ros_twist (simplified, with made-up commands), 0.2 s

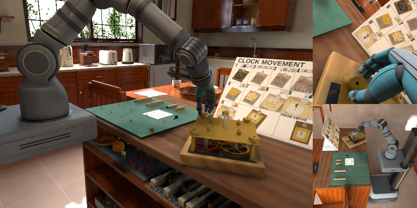R 460 -286 110, 0 0 -100, 100 9 0, 33, tips 13 17 105, 20 62 105, 5 62 105. Base. Camera -142 -713 323, 65 71 -26, 74 -67 1

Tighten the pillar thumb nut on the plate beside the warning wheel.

twist: {linear: {x: 0.000, y: 0.001, z: -0.021}, angular: {x: 0.00, y: 0.00, z: 0.00}}
gripper: {position: 0.033}
thumb: {thumb_x: 0.000, thumb_y: 0.000, thumb_z: 0.000}
index: {index_x: 0.000, index_y: 0.000, index_z: 0.000}
middle: {middle_x: 0.000, middle_y: 0.000, middle_z: 0.000}
cmd_vel: {linear: {x: 0.000, y: 0.000}, angular: {z: 0.00}}
